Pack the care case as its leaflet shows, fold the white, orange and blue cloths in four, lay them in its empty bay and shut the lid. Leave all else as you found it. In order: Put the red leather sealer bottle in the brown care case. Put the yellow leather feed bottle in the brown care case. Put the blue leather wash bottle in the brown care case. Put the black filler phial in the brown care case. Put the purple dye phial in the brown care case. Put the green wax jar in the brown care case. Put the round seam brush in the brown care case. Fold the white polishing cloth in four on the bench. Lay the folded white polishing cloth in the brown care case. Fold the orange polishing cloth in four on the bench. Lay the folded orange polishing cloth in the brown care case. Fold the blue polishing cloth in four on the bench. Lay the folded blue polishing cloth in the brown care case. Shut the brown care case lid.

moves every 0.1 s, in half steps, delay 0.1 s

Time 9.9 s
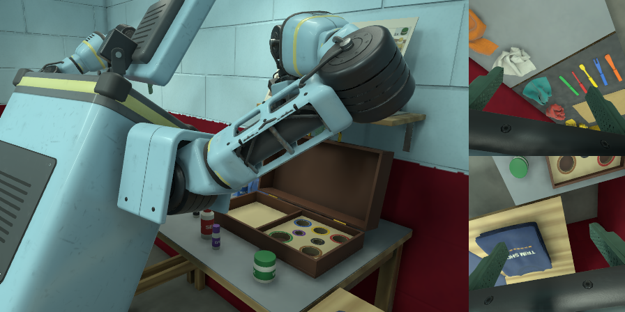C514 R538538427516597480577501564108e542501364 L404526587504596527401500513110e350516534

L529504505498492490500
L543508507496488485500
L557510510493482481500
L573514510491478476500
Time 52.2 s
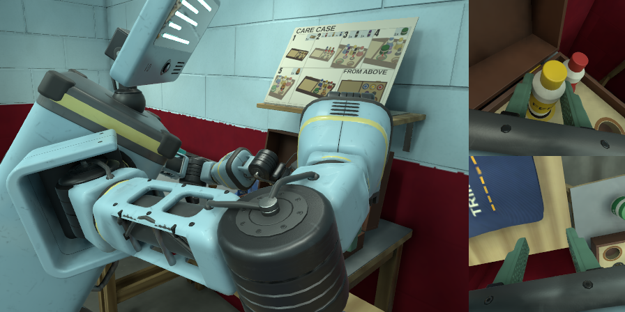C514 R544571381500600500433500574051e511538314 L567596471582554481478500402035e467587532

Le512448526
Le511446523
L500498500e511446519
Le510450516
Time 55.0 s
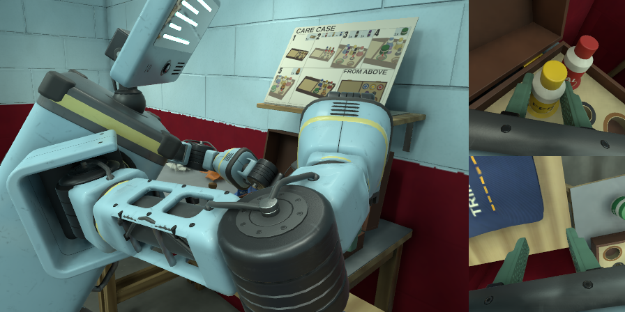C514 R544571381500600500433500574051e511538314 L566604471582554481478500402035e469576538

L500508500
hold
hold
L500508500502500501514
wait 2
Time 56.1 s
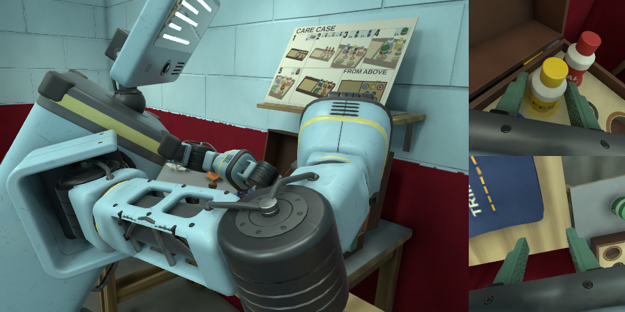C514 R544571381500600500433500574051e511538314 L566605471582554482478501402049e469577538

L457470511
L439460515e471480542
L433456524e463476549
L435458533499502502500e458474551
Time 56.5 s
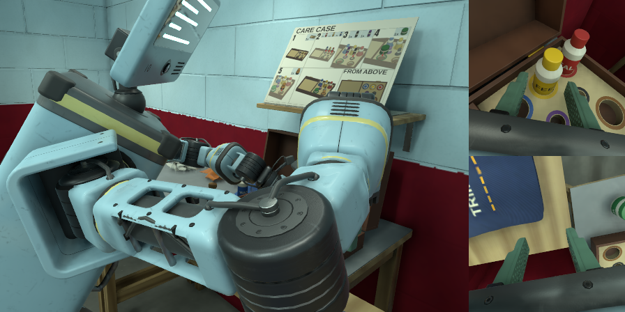C514 R544571381500600500433500574051e511538314 L554597474582554482478500402049e463573546

L440462547499506502500e446470558
L444466557499510502500
L445468565502512501500
L447470565502512501500
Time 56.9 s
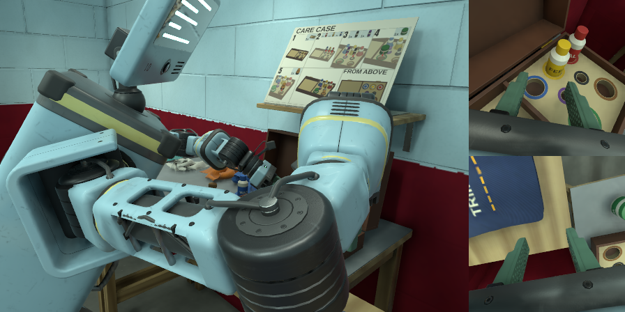C514 R544571381500600500433500574051e511538314 L541589486580555477472500404049e449567558

L448468564501510503500
L448470564501510503500e417458545
L448470564499512502500e410458539
L448470564499510502500e409462532
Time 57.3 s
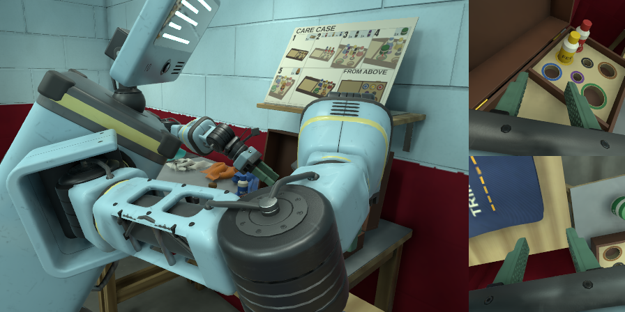C514 R544571381500600500433500574051e511538314 L530583499577556470464500407049e431559568

L447468565501510503500
L448472564501512503500
L451480570502510501500
L456492574502510501500
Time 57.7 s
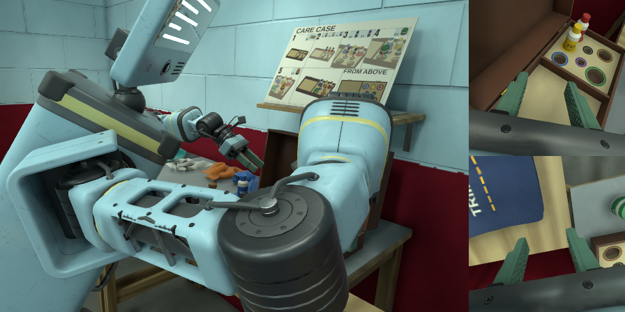C514 R544571381500600500433500574051e511538314 L518577514574557465457500410049e411552572

L459504576501510503500
L463512578499508502500
L462516579500508500500
L461518581502510501500
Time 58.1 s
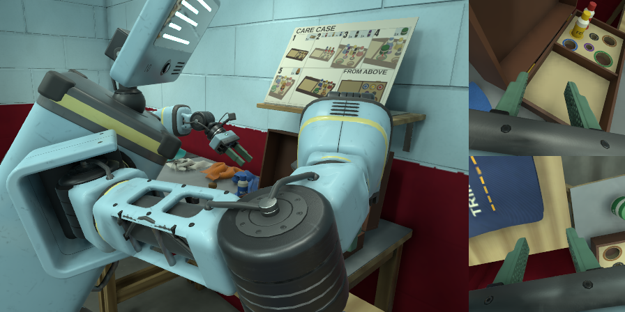C514 R544571381500600500433500574051e511538314 L510579530572558460452500412049e395550571

L465516579502510501500
L468520571501508503500
L478536551501506503500
L492548527
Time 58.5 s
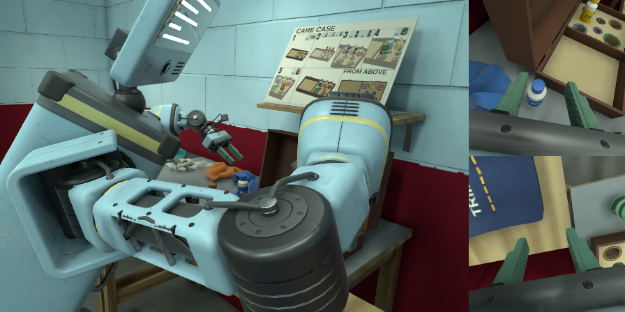C514 R544571381500600500433500574051e511538314 L503583545568559457447500415049e388549570

L500544509500502500500
L504532497
L504516497
L501506498
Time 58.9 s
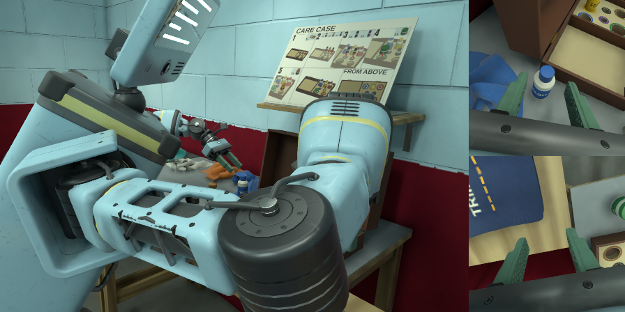C514 R544571381500600500433500574051e511538314 L503591546568559456446500416049e389550570

hold
hold
L504502497
L510506494500500500496
L517514488
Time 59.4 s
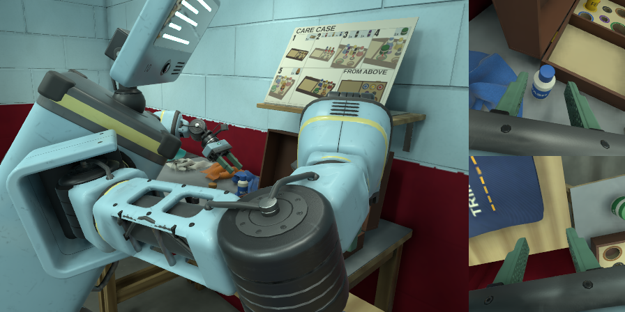C514 R544571381500600500433500574051e511538314 L504591545568559456446500416045e390550570

L523520484
L526524483500500500497
L524522483
L518516486
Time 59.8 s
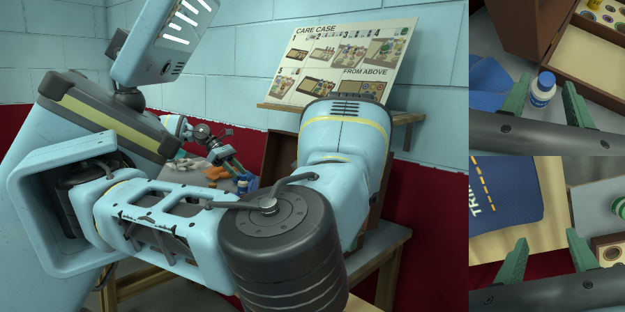C514 R544571381500600500433500574051e511538314 L509596542568559456446500416042e395553571

L511510492
hold
L503502499
hold
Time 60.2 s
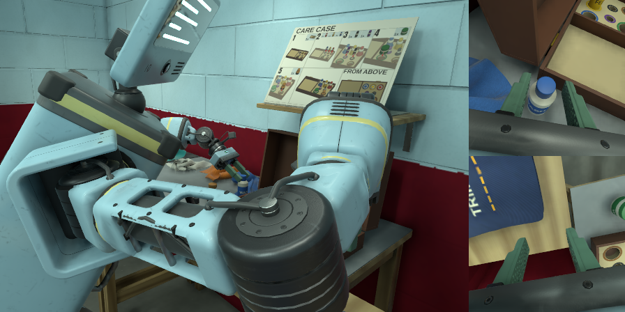C514 R544571381500600500433500574051e511538314 L511597541568559456446500416042e397554571

L500500500
L498500499500500500493
hold
L500500500500500500493
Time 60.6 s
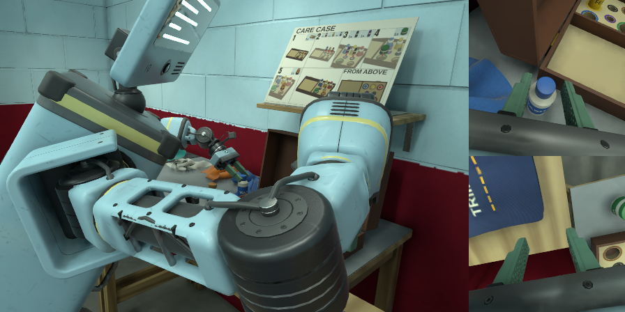C514 R544571381500600500433500574051e511538314 L510597540568559456446500416035e397554571

L500500500500500500493
L500500500500500500493
L500500500500500500493
L500500500500500500493
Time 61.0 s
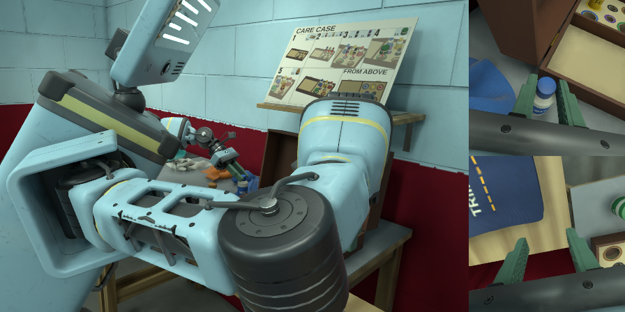C514 R544571381500600500433500574051e511538314 L510597540568559456446500416023e397554571

L500500500500500500493
hold
L500500500500500500493
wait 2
L500490500
L498474499
L498448499
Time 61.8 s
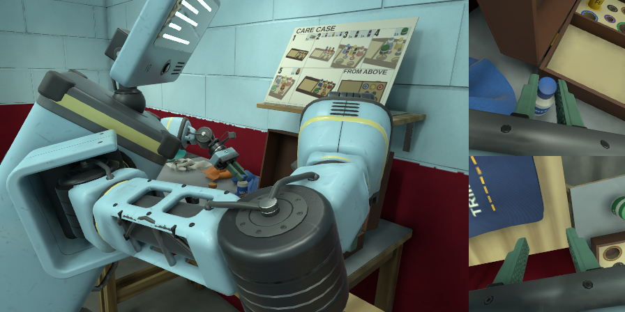C514 R544571381500600500433500574051e511538314 L510596540568559456446500416023e396553571

L498430495
L499424488
L503430479500498500500e505482503
L514454460500496500500
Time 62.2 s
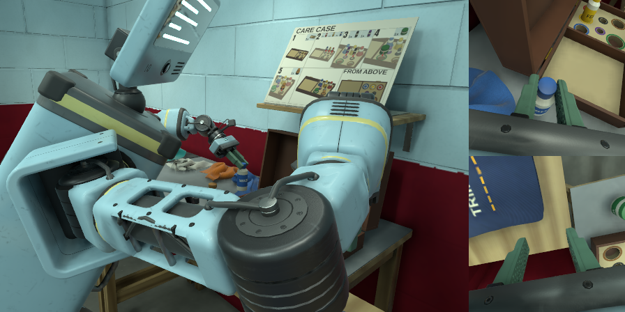C514 R544571381500600500433500574051e511538314 L510582539568559456446500416023e396550571

L524474440500494500500
L530490428500492500500
L533492425499492497500
L536496424498492499500
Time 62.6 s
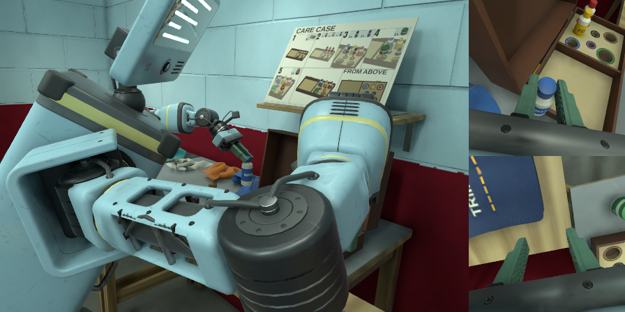C514 R544571381500600500433500574051e511538314 L516576526570559460450500413023e405551572

L537498427498492499500e571502496
L546498431500490500500e581500492
L554500437500490500500e588504487
L558502439500490500500e591508481
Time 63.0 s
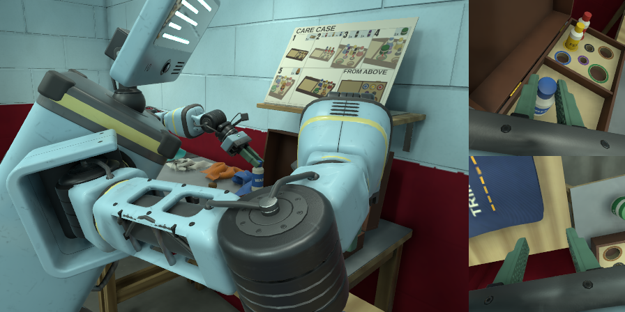C514 R544571381500600500433500574051e511538314 L525576510573559465456500410023e422552571

L559502442498488499500e589508476
L559500442498488499500
L560500440500490500500
L560500440500490500500
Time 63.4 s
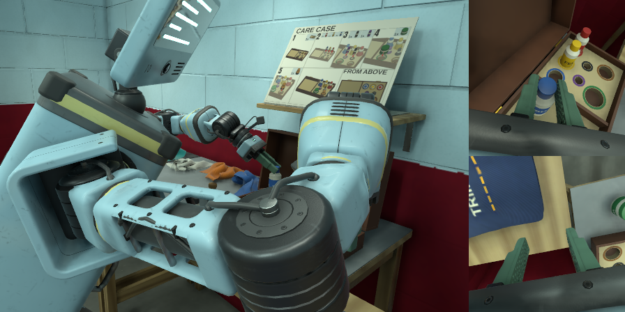C514 R544571381500600500433500574051e511538314 L538577498575559470463500407023e442554564

L559502442500488500500
L555506444500488500500e573504453
L548514450500490500500e561506456
L534532465e541518466
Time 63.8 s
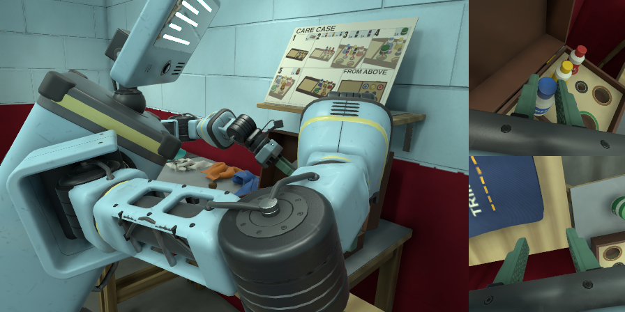C514 R544571381500600500433500574051e511538314 L551578485577559477471500404023e458555554

L518552482500498500500e518530482
L507546494e503526493
L501530498e499518497
L500516500e497508501
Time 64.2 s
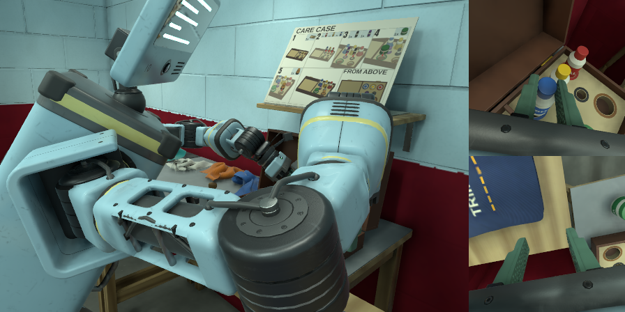C514 R544571381500600500433500574051e511538314 L554587482578559478473500404023e461560552

hold
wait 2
L499500502
L501500503
L502504505
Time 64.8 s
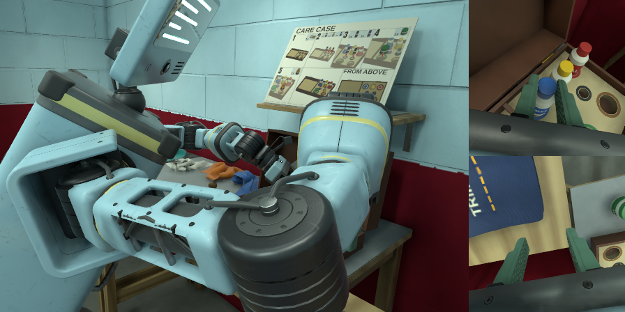C514 R544571381500600500433500574051e511538314 L554588482578559478473500404023e460561552

L502508505
L502510505
L501510503
L500508500
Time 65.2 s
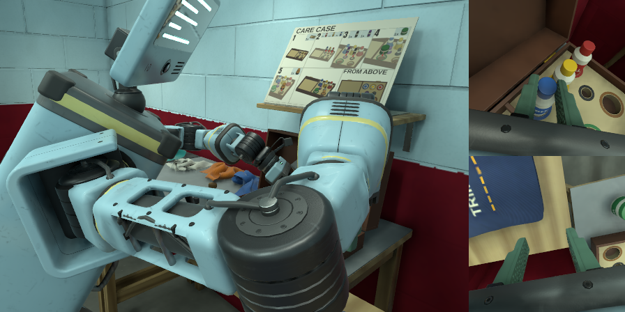C514 R544571381500600500433500574051e511538314 L555590483578559478473500404023e460562552

L499506497
hold
hold
hold
